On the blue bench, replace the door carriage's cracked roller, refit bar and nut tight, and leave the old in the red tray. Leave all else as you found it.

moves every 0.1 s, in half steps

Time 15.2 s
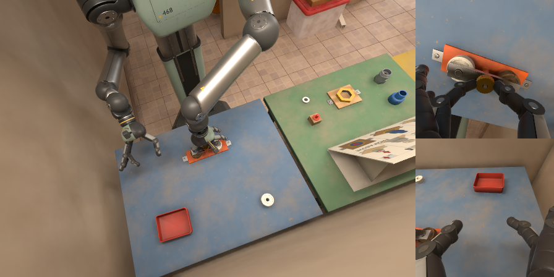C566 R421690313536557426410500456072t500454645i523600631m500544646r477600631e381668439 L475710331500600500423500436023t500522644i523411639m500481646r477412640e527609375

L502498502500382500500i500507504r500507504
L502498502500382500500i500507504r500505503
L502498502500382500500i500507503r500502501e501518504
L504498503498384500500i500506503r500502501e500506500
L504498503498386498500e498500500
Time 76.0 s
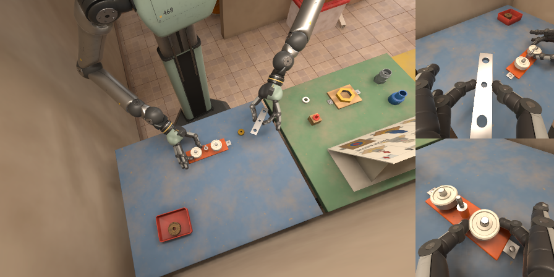C566 R463718327564561453447491416044t500468645i523584643m500529646r477581644e356662407 L532693350462558428412500547020t500519645i523422645m500481646r477422645e596621463

hold
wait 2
R498500502t500510498i500504498m500486497r500499500
R498500502500498500500t500503499i500501499m500496499
Rt500499500i500499500m500501500r500501500
Ri500499501r500501500
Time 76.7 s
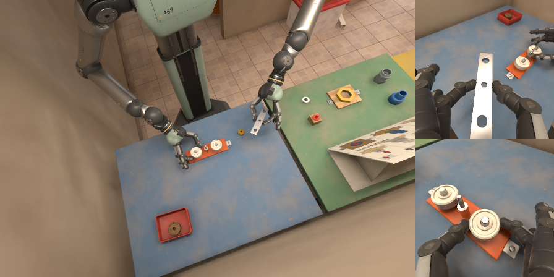C566 R463718328564561454448491415047t500467645i523584643m500531646r477582644e356662407 L532693350462558428412500547020t500519645i523422645m500481646r477422645e596621463

Rt500499500i500497502
Rt500499500m500501500 L496498501500502500500
R500496500t500496500i500502499m500503500r500503498 L477500495502508498500
R500490500t500492500i500510493m500508500r500510494 L454502486505516497500
R498468502t500492500i500511493m500508500r500512493 L434504476508530493500
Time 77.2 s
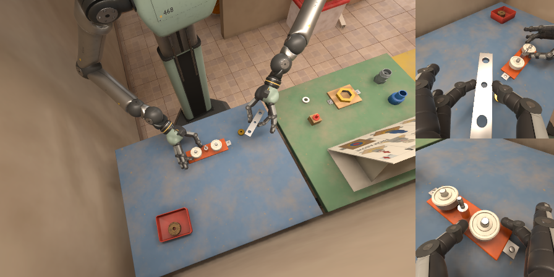C566 R464717328564561454448491415053t500464645i523585642m500534646r477584642e356662407 L527693349458559431415500552020t500519645i523422645m500481646r477422645e596623459

R494446501500504500500t500495500i500514490m500506500r500513492 L420506471508544493500
R471428494502512500500i500511492m500502500r500510493 L420506471505550495500e484506401
R444422486503522496500i500506495r500509493 L424508474504550499500
R419430479503536495500i500504496r500507494 L422506473502552502500
R403442474504544493500i500505495r500504496 L416508474499550504500
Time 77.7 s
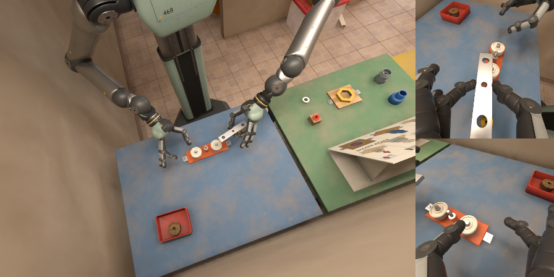C566 R450698323555561443431494428062t500459645i523597633m500539646r477600631e348655411 L503696340432562461450500587020t500519645i523422645m500481646r477422645e590626434

R403454474502542490500r500503497 L407510468497540505500
R411462475498536489500 L399514466497530505500e442518404
R431472479498526491500r500504496 L400522469497518504500e439522420
R452480486499516496500r500504496 L414528474e443526439
R475488495 L438530483500500500500
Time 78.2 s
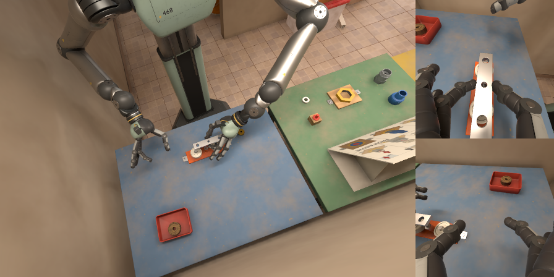C566 R430691317543558431415500447063t500459645i523602629m500539646r477600632e343647421 L478702333424559475468500595020t500519645i523422645m500481646r477422645e576631411

L467526493
L488518499
L500512502
hold
hold
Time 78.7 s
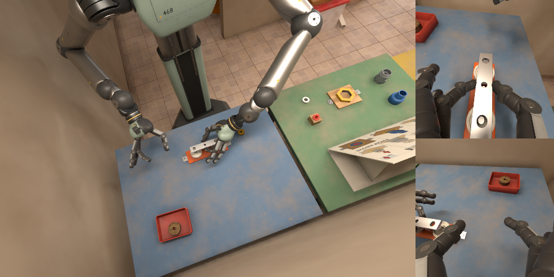C566 R430690317543558431415500447063t500459645i523602629m500539646r477599632e342646421 L475706332424559474468500595020t500519645i523422645m500481646r477422645e571635409

hold
L500500502
L500504502
L502506502
L502506502
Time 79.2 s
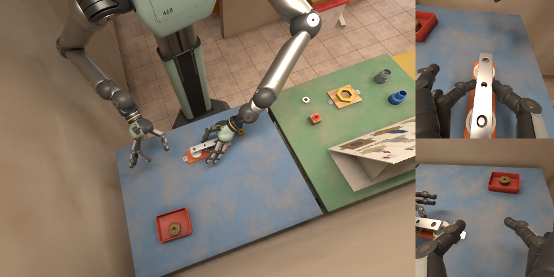C566 R430690317543558431415500447063t500459645i523602629m500539646r477599632e342647421 L475708331424559474468500595020t500519645i523422645m500481646r477422645e571635409

L502506502
L499506504
L502508502
L502510502
L502510502
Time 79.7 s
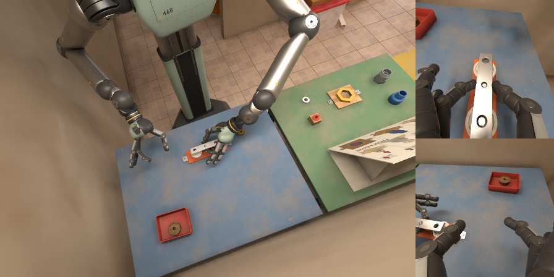C566 R430690317543558431415500447063t500459645i523602629m500539646r477599632e342647421 L475711331424559474468500595020t500519645i523422645m500481646r477422645e570637409

L501508504
L502508502
L502510502
L502510502
L501508504
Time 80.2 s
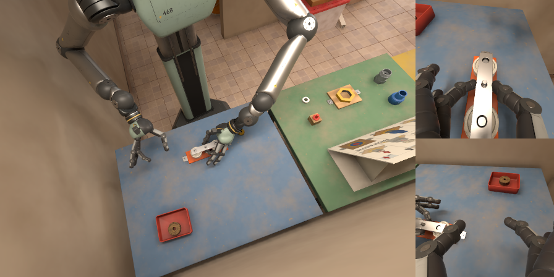C566 R430690317543558431415500447063t500459645i523602629m500539646r477599632e342647421 L475714332424559474468500595020t500519645i523422645m500481646r477422645e569638409

L502508502
L500508502
L500506502
hold
L502498502
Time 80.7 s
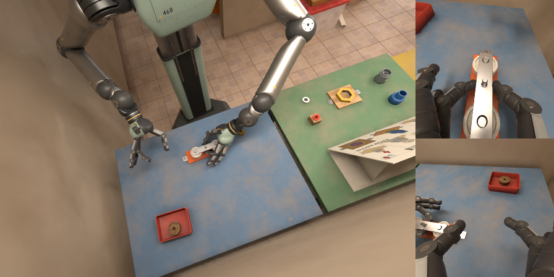C566 R430690317543558431415500447063t500459645i523602629m500539646r477599632e342646421 L475715331424559474468500595020t500519645i523422645m500481646r477422645e568639409

hold
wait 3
L500498502
Lt500491497m500515495
L500498502498498500500t500498499m500504499
Lt500501500m500499500
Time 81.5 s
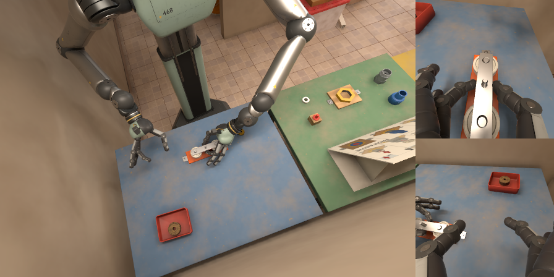C566 R430690317543558431415500447063t500459645i523602629m500539646r477599632e342647421 L475715331424559473467501594022t500520645i523422645m500480646r477422645e568639409

hold
Lt500501500m500499500
Lt500501500
Lt500504500m500497500
L502498502t500509500i500490495m500492500r500490495
L502488502t500512500i500486492m500489500r500486492
L501462504t500513500i500482490m500488500r500482490
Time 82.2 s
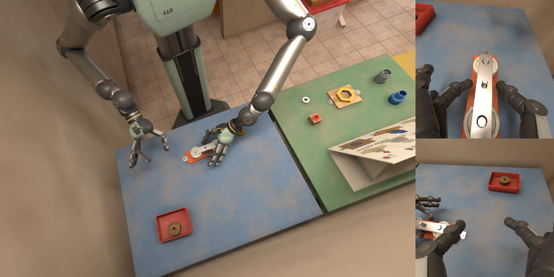C566 R430690317543558431415500447063t500459645i523602629m500539646r477599632e342647421 L475714331424559473467501594037t500527645i523416642m500473647r477415641e569639409

L509442508501502494500t500509500i500484490m500493500r500484490
L535438520506502481500i500489492r500489492
L559448533510502470500i500494495r500494495
L567470539514502460500i500496496r500496496e530428486
L567490539516502454500e512430472
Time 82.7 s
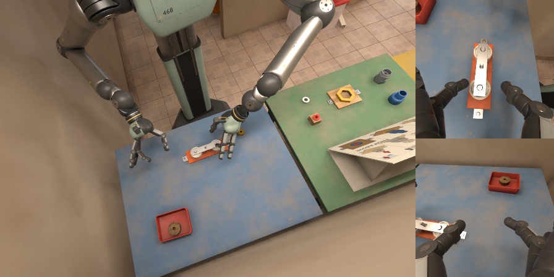C566 R430690317543558431415500447063t500459645i523602629m500539646r477599632e342647421 L488702338441578479468501595052t500536645i523400631m500466647r477400631e577625409

L564500536516502452500e497440465
L560506535517504450500i500496496r500496496e486446458
L560510535517504450500i500496496r500496496
L564514534517504450500
L564524536516504452500
